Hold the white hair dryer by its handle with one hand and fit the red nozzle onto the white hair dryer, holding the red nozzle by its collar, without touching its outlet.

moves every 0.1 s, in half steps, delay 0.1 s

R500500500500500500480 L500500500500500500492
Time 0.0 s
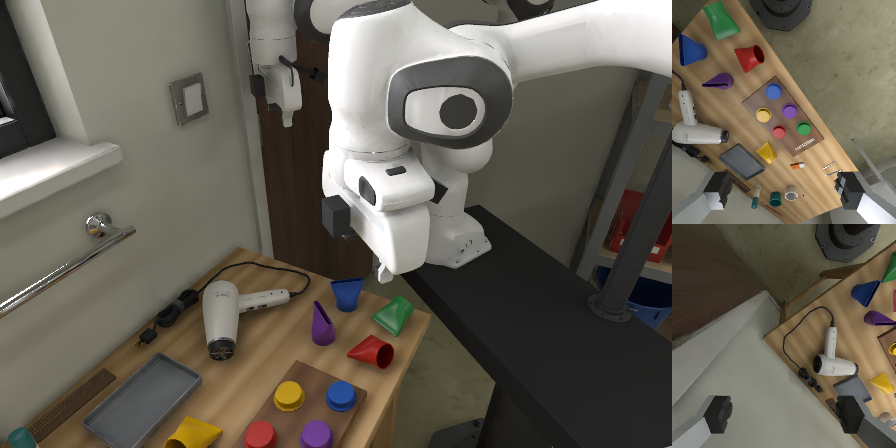C534 R472581482500600500542500409080e590519501 L512585366500600500542500409080e627518337

R498506497 L501504502500502500500
R497512490 L503512505501506497500
R492528477499500503500 L504528511502514495500
R487544464497500504500 L508544518503522494500
R484560452497500504500 L511558524502530492500
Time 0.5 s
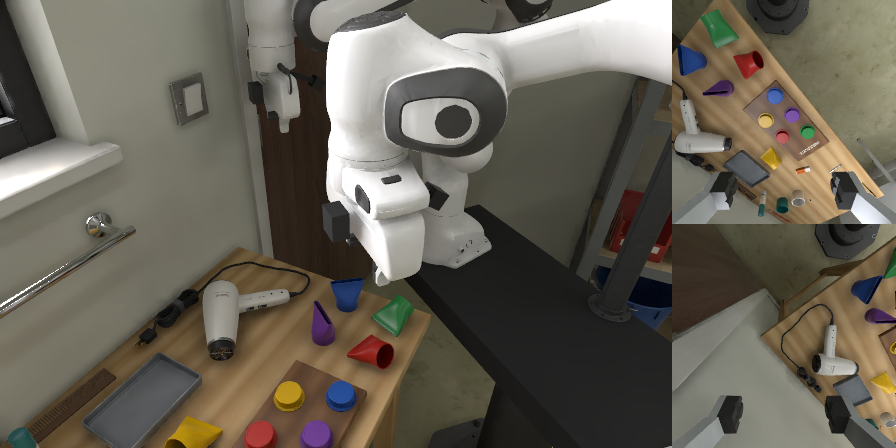C534 R470585478499600500541500409060e589518500 L512589368503600501534500406072e626518337

R482570444497500506500 L513566527503534489500
R480576440498498508500 L512572530502536487500
R479576438497498506500 L511572528502538487500
R478574437497500506500 L514572529500538488500
R477576439497500506500 L514572529500536488500
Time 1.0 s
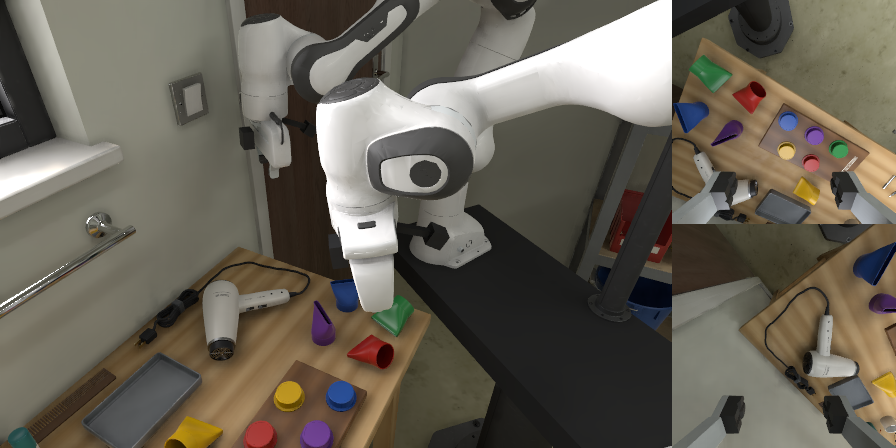C534 R465604463495600498542500409060e578516497 L516608375514599500501500400072e619520339

R479576438495500507500 L514570529499536489500
R479574438495500507500 L513572527498538488500
R479574438498498508500 L514572529496538489500
R477576439498498508500 L512572530496536489500
R480578440495500507500 L513570527496536489500
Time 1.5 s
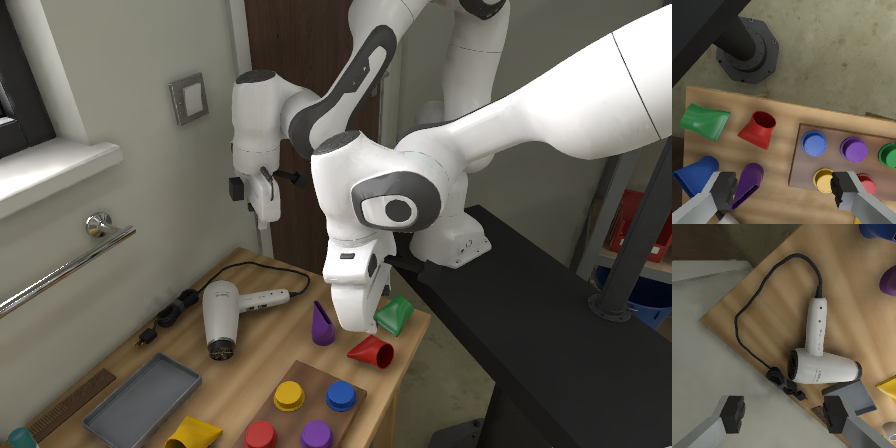C534 R459625446489599496542501409060e561516491 L519627383524597491465500406072e608525343

R478578441495500507500 L511572524494536490500
R480578445497500506500 L511572524493536492500
R482578448497498506500 L510570522493536492500
R486568455497498506500 L508562518493532492500
R488554466497500506500 L505548513494524494500
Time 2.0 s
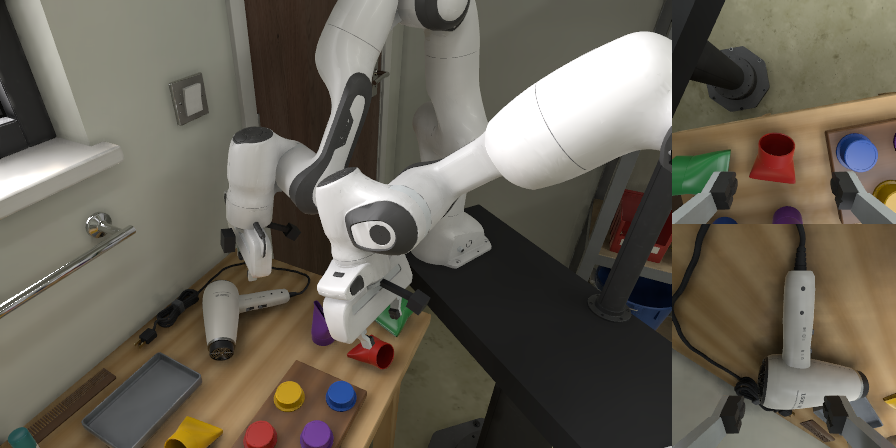C534 R454646431484599493542500409060e540523482 L522647390527593477435500424072e597533349

R493532479 L505528509498514497500
R496516489 L502514503500506500500
hold
hold
L500500500500500500500
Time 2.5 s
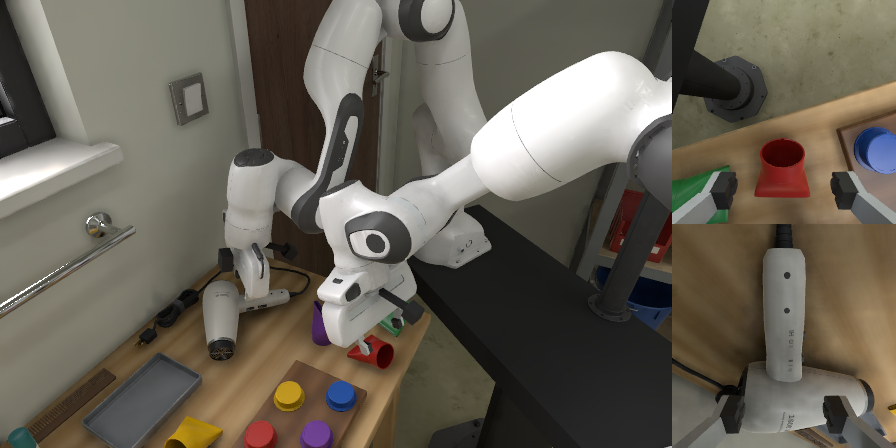C534 R453652427482598492542500409060e532527478 L523652391527592472428500430072e593537352

hold
hold
R500506500 L503506501
R500516500 L503514501
R500530500 L500530500
R499542498 L499544498
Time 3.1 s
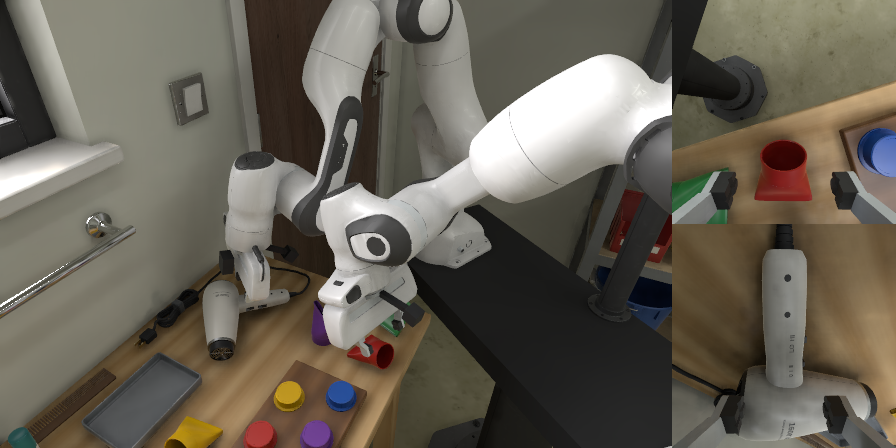C534 R453654427482598492542500409060e531527477 L523654391527592472428500430072e592537352

R499550498 L500550500500502500500
R502546499 L500546500
R502534499 L500534500
R500502500 L502484499500500500500
hold
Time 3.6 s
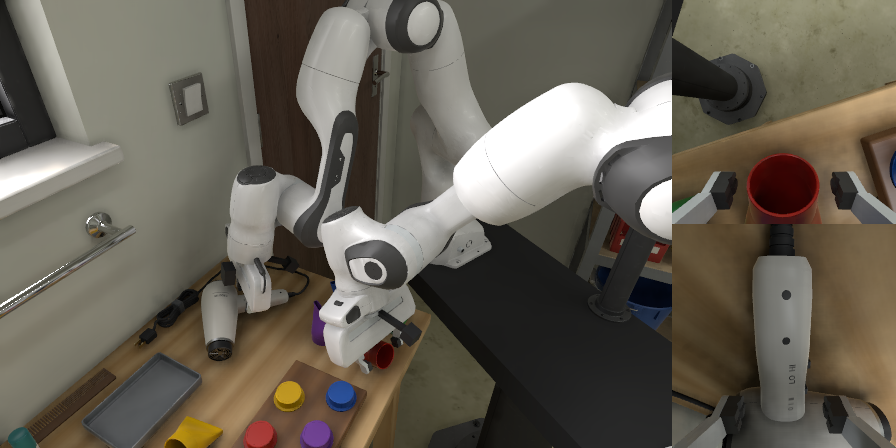C534 R453661427482598492542500409060e527531475 L523665391527592472428500431072e587543354

hold
hold
hold
R500508500 L500508500
R500516500 L500518500
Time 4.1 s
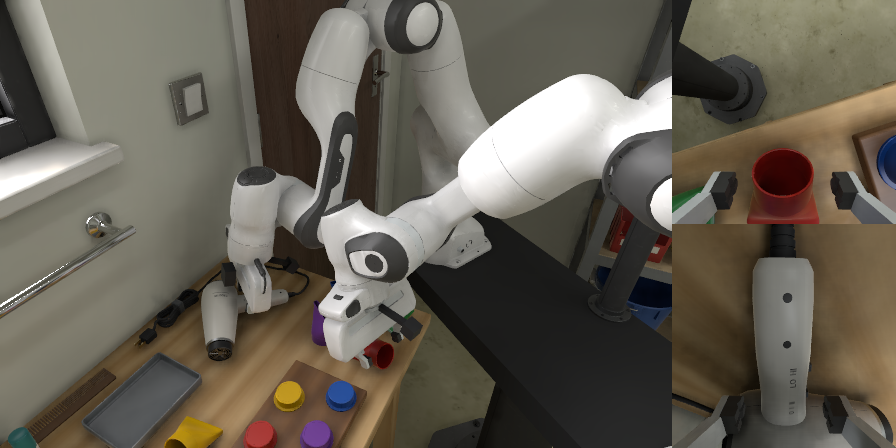C534 R453661427482598492542500409060e526531475 L523662391527592472428500431072e589541353

R498522501 L500524500
R497522499 L500522500
R497516499 L500514500
L500506500
hold
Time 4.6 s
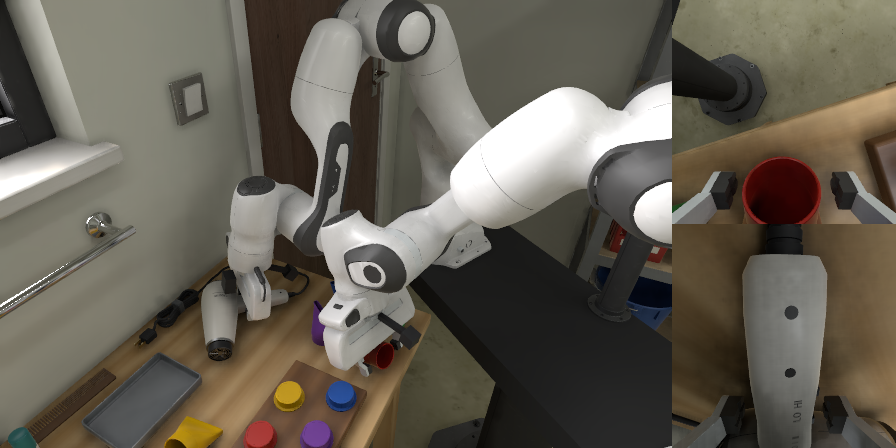C534 R452666427482598492542500409060e523534473 L523667391527592472428500431072e586543354

hold
R500502500500500500460 L500500500500500500460
R500502500500500500460 L500500500500500500460
R500500500500500500460 L500500500500500500460
hold
R500500500500500500460 L500500500500500500460
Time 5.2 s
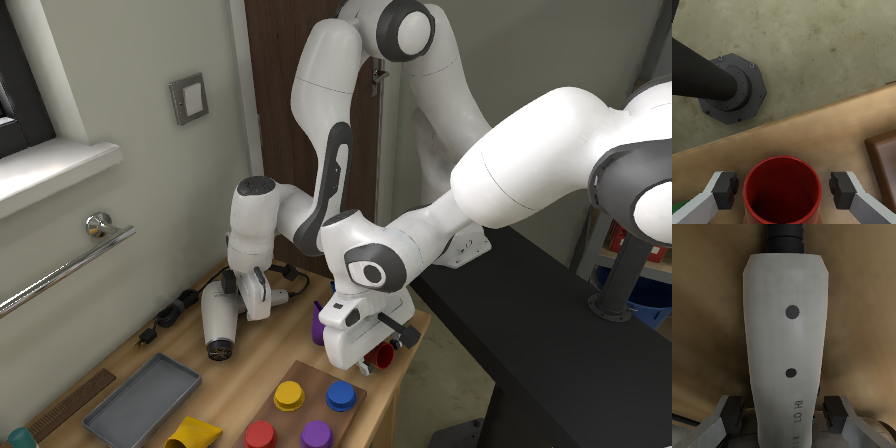C534 R452666427482598492542500409052e523534473 L523667391527592472428500431060e586543354

R500502500500500500490 L500500500500498500490
R500500500500500500490 L500500500500498500490
R500500500500500500490 L500500500500500500490
hold
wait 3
L500490500500502500500
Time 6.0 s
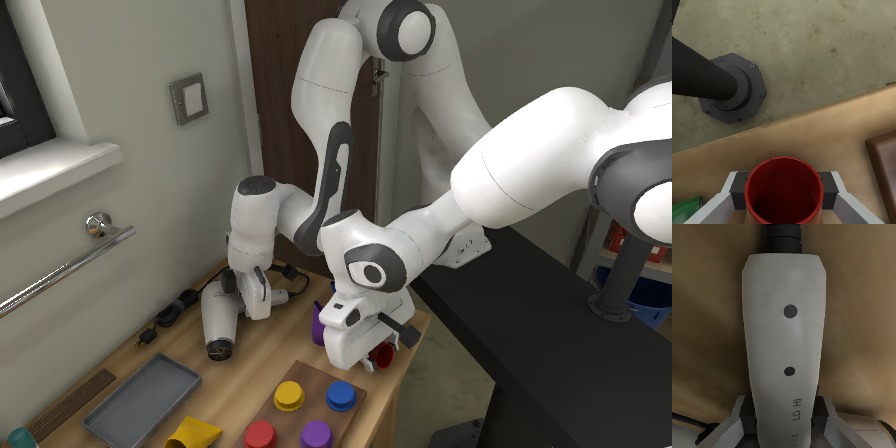C534 R452666427482598492542500409037e523534473 L523667391527592472428500431048e586543354

L500480500500506500500
L497470499499514503500
L499464498499526503500
L497458499500542504500
L496460500501554506500
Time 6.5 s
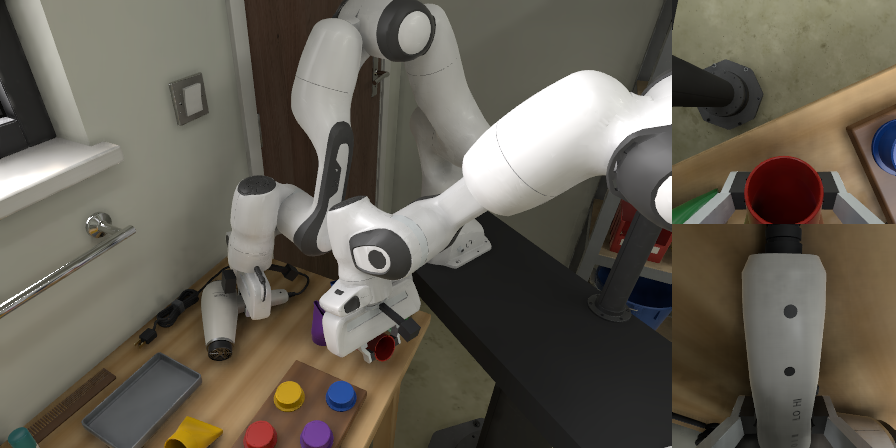C534 R452666427482598491542500409037e523534473 L523660391521593468418499443048e590540353

L492470498501562506500
L486478492504562507500
L477486488506562506500
L471492484506562506500
L468496484506564506500
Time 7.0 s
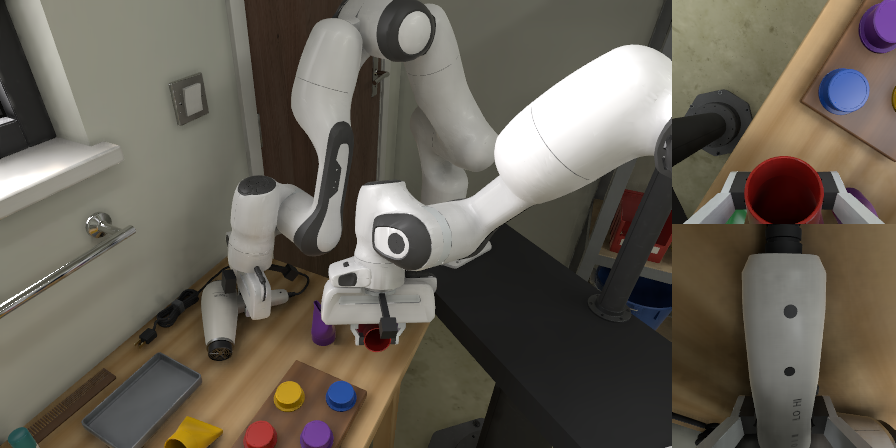C534 R452666427482598492542500409037e523534473 L519653389495594466400494499048e597533350

R500496500 L468498484507564505500
R502486499500498500500 L468498484507562505500
R503474496499494503500 L467500482508562502500
R504464491497486506500 L467498482508564502500
R509460483495478507500 L467500482508562502500
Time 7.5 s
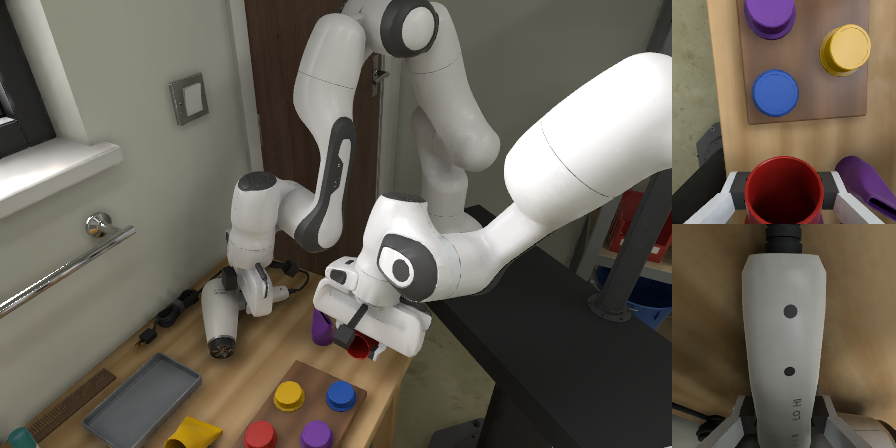C534 R453663426481598491545501411037e525533474 L510652385475595482418489557048e598531344

R515464478491468509500 L468500484509562500500
R518472471491460512500 L468500484508564498500
R520478470492456514500 L468500484510562497500
R522478469490454515500 L468500484510562497500
R520480470489454513500 L468500484510564497500
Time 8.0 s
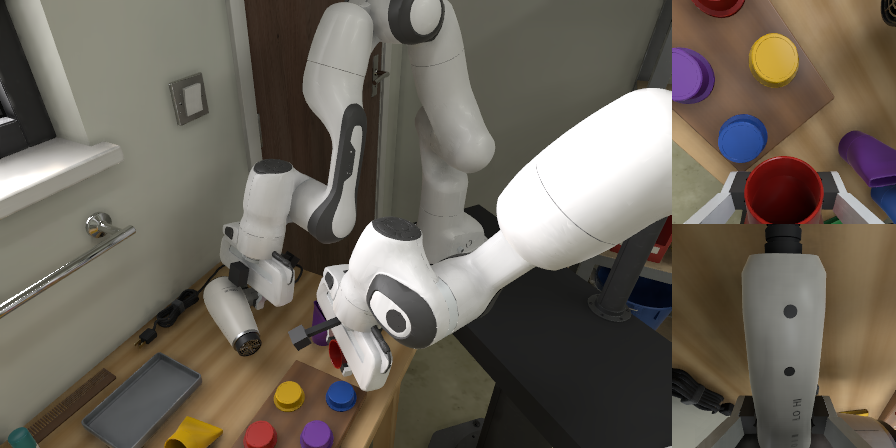C534 R457655420477595478574502433037e528529479 L501652381472596506466484593048e593534333

R518482471491458512500 L468500484509564495500
R515486478491468509500 L470498483506562494500
R512488484492476507500 L471496484506562494500
R504494491495488503500 L471496493507562492500
R502498495 L472498500507562492500
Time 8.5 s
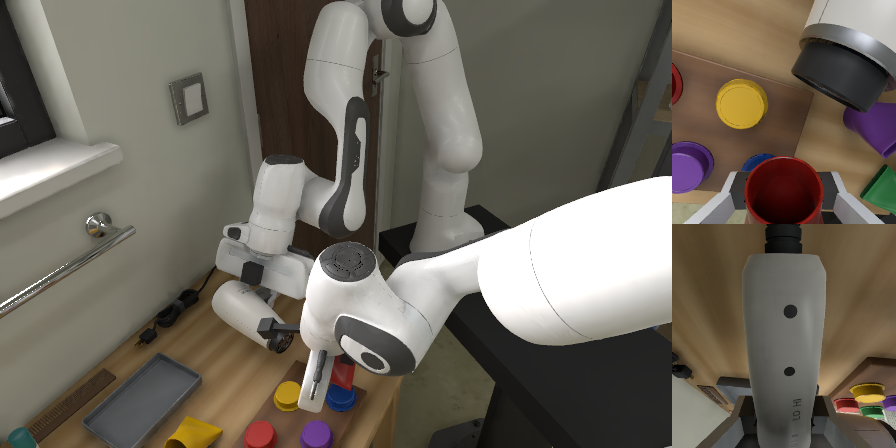C534 R462651414477591465591507459037e526529487 L493651377486596525525479595048e586543313

R502500499497498499500 L476498507503556494500
L481498511502546495500
L488498511500530496500
R501498497 L494498506501516497500
L497498504
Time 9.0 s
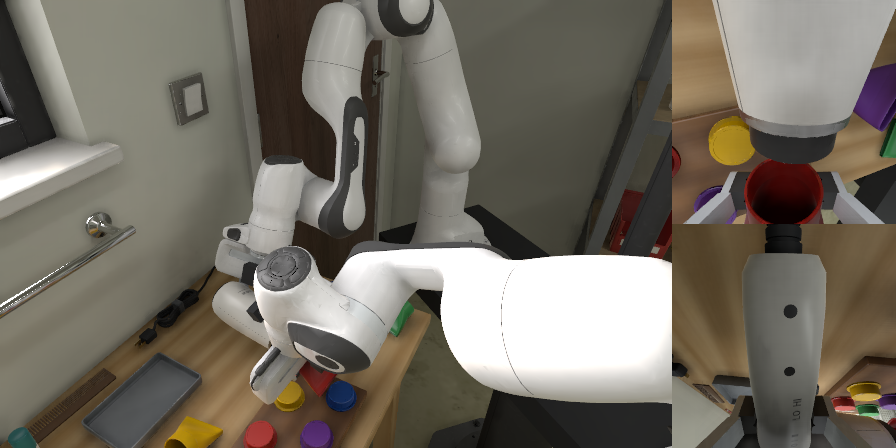C534 R462652413478591464591506460037e525529488 L488651378503596529561475575048e579555305

L498500501500502500500
L500500500
hold
L500500500
L496500505
L490498510500502500500
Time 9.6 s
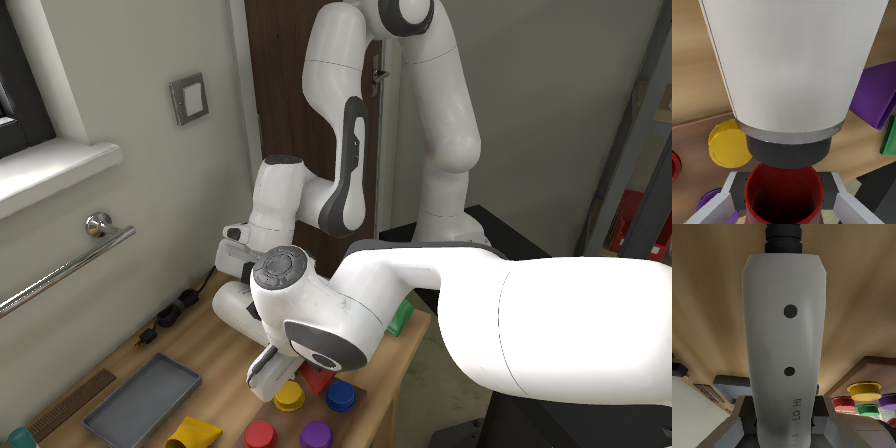C534 R462651413478591464591506460037e525529488 L488651379504595530562475574048e579556305

L483498519
L476498523497502499500
L476498523
L479496519
L481496515497502504500
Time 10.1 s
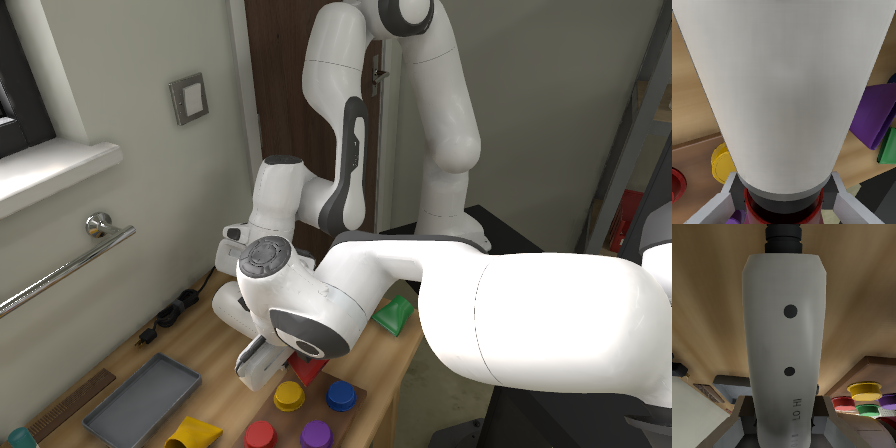C534 R462651413478591464591506460037e525529488 L483650383505596529563475574048e575560310

L479496512494502506500
L479494512491502505500
L476492511490504506500
L476492511489504509500
L477492513489502509500
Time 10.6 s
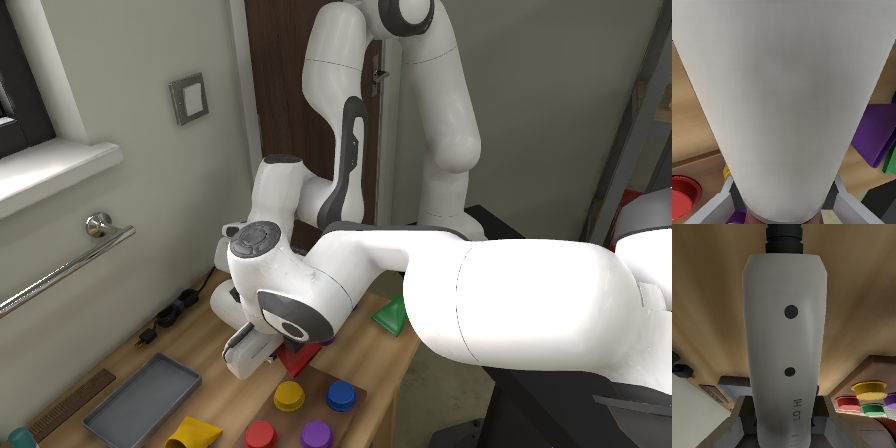C534 R461651414477591464590506457037e525529488 L477650386502597523565481573048e573561315

L482492513490502510500
L488494511490500510500
L492494507490498510500
L498498505490496510500
L507500501493494508500
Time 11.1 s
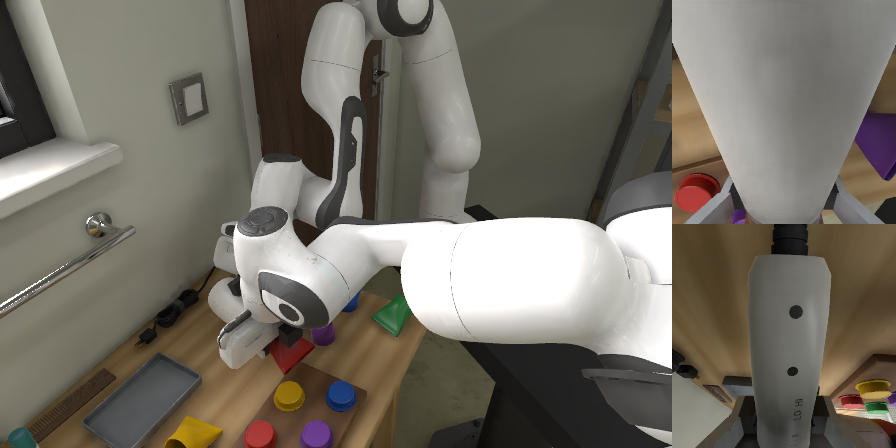C534 R460651415477590464590505456037e525529488 L475649387496599514567492573048e573560319

L515502498497492506500
L518504495500494504500
L518504495502494503500
hold
L504500500
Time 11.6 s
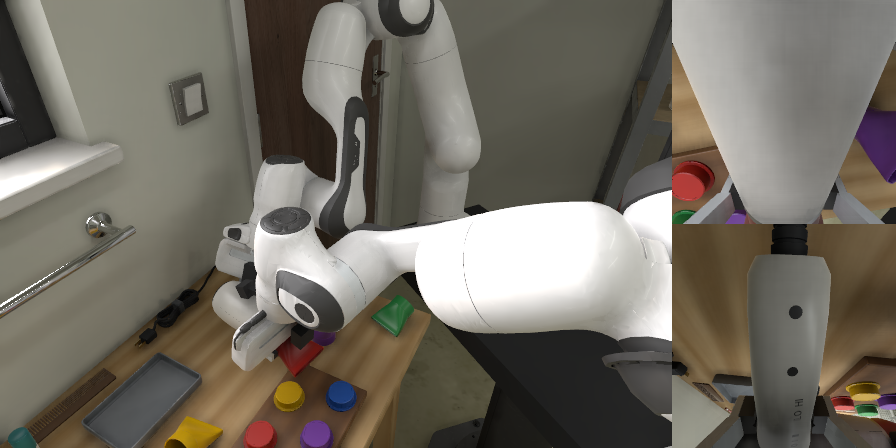C534 R462651413478590463592506461037e525529488 L479650386490599512563497578048e575555319

hold
hold
L499500503
L497500504500500500524
L497500504
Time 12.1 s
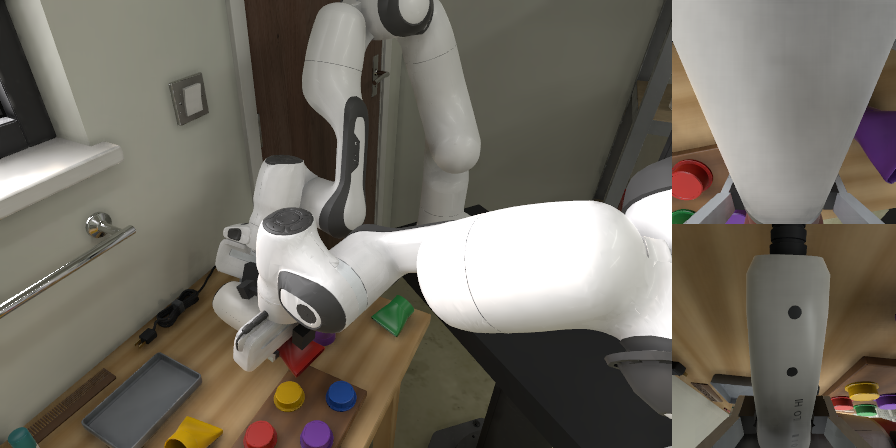C534 R462651413478590463592506461037e525529488 L479650386490599512563497578048e575555319

hold
hold
hold
hold
L499498498
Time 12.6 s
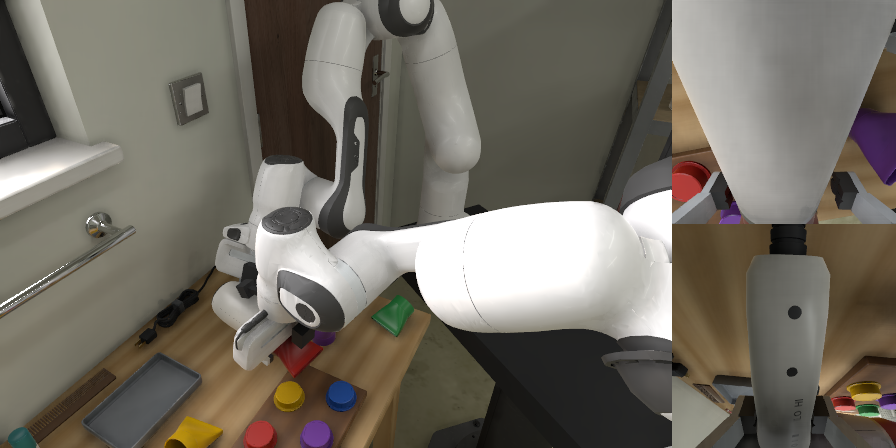C534 R462651413478591464591506459037e525529488 L478650386490599512563497578072e575555319

L502488499
R500498500 L504474495
R499500503500504500500 L510452490
R495504507501508497500 L519434480
R492508511503514494500 L527424475
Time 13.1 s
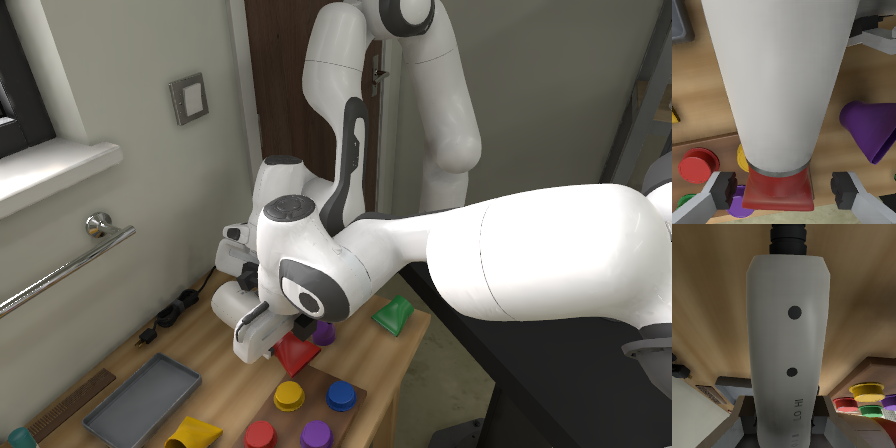C534 R461652414478591465590506458037e525529487 L480642384490599512563497578072e578552318

R486512519504522491500 L534428474
R482514521508530489500 L530446476
R481516527509534488500 L521466481
R480518525509534488500 L511486491
R482518526509532488500 L504494495
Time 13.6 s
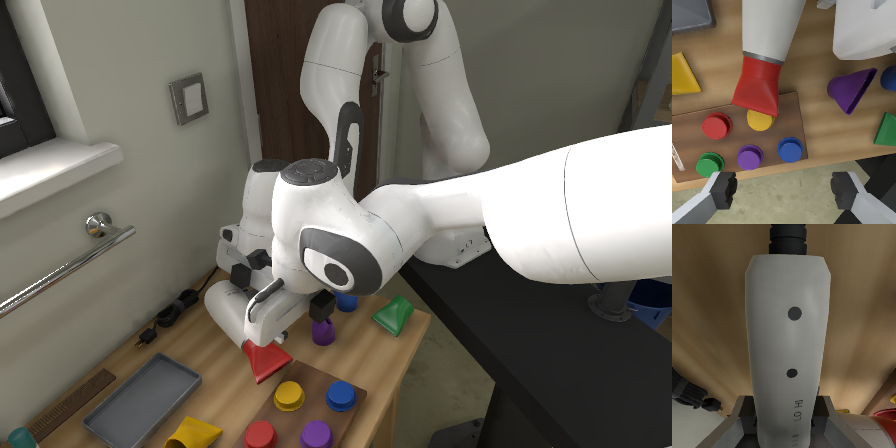C534 R457656420480595477577500436037e526530482 L487628379490599512563497578072e589540314

R483520523509528491500 L500500500500502500500
R487520519507524492500
R491524512504516495500
R495522507503508498500
R499518503
